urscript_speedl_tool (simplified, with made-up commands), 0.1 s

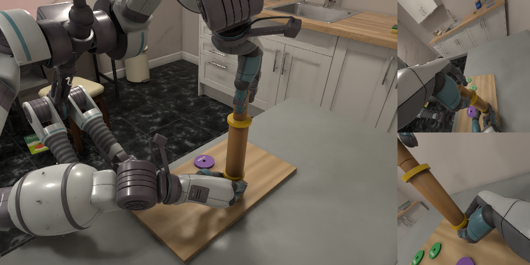R 91 526 589, 48 46 74, 84 0 -54, 11, tips 21 36 153, 23 79 155, 9 56 79. L 97 303 594, 0 100 0, -29 0 -96, 33, tips 22 -32 153, 33 -86 154, 9 -85 154. Camera 1411, 1 55 84, 100 -2 0

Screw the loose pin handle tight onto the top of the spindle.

right: speedl(in_tool([0.000, 0.000, 0.000, 0.00, 0.00, 0.00]), a=5)
right: rq_move(255)
right: set_thumb([0.000, 0.000, 0.000])
right: set_index([0.000, 0.000, 0.000])
right: set_middle([0.000, 0.000, 0.000])
left: speedl(in_tool([-0.001, -0.001, 0.003, 0.00, 0.00, 0.00]), a=5)
left: rq_move(183)
left: set_thumb([0.001, -0.011, -0.002])
left: set_index([0.002, 0.010, 0.001])
left: set_middle([0.000, 0.010, 0.002])
